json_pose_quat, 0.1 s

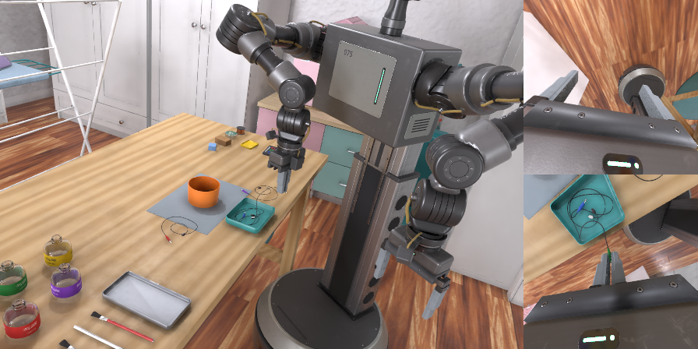R 362 12 129, 1 3 -100, -97 -26 -1, 5. L 414 478 160, 0 0 -100, 0 -100 0, 110. Base. Camera 1038 775 693, -55 -70 -46, -82 55 13
{"right": {"position": [0.362, 0.012, 0.129], "rotation": [0.012, -0.793, 0.610, 0.005], "gripper": 0.005}, "left": {"position": [0.414, 0.478, 0.160], "rotation": [0.000, 1.000, 0.000, 0.000], "gripper": 0.110}, "base": [0.000, 0.000, 0.000]}

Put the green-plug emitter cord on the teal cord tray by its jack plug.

{"right": {"position": [0.360, -0.004, 0.107], "rotation": [0.007, -0.782, 0.623, 0.001], "gripper": 0.000}, "left": {"position": [0.414, 0.479, 0.160]}}
